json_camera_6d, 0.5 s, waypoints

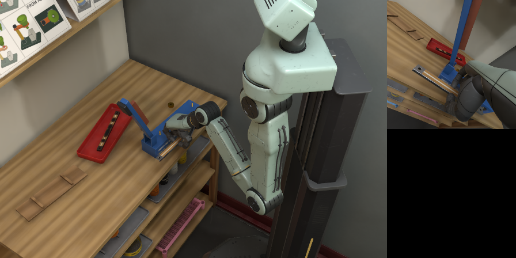R -64 55 1912, -2 68 73, -78 -47 42, 6, tips 22 37 128, 24 72 130, 8 54 76, -13 52 67. Base. Camera 1531, 0 -69 -73
{"arm": {"position": [-0.064, 0.055, 1.912], "rotation": [-0.626, 0.559, -0.543, -0.779, -0.469, 0.416], "gripper": 0.006, "thumb": [0.022, 0.037, 0.128], "index": [0.024, 0.072, 0.130], "middle": [0.008, 0.054, 0.076], "ring": [-0.013, 0.052, 0.067]}, "base": [0.000, 0.000, 0.000]}

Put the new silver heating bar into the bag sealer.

{"arm": {"position": [-0.033, -0.020, 1.987], "rotation": [-0.634, 0.561, -0.532, -0.773, -0.483, 0.412], "gripper": 0.000, "thumb": [0.023, 0.043, 0.126], "index": [0.025, 0.066, 0.128], "middle": [0.008, 0.054, 0.076], "ring": [-0.013, 0.052, 0.067]}, "base": [0.000, 0.000, -0.001]}
